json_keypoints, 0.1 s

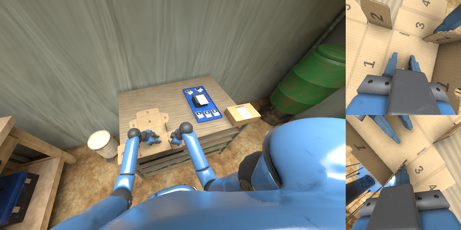R 435 -125 849, 16 29 -94, 87 -49 0, 0. L 500 -32 821, 7 -59 -80, -99 -11 -1, 34. Base. Head -17 52. Camera 100 -22 1607, 59 -18 -79, -29 -96 0
{"right": {"points": [415.7, -159.6, 961.8, 426.5, -119.7, 848.7, 443.9, -129.5, 848.7]}, "left": {"points": [491.4, 38.8, 917.0, 473.1, -35.3, 820.5, 527.0, -29.2, 820.8]}, "base": [0.0, 0.0, 0.000], "head": [-0.298, 0.907]}

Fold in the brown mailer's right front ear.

{"right": {"points": [425.2, -138.3, 959.2, 424.3, -96.9, 846.1, 444.1, -101.6, 846.1]}, "left": {"points": [489.2, 36.9, 907.5, 468.9, -36.5, 810.6, 524.3, -30.3, 810.4]}}
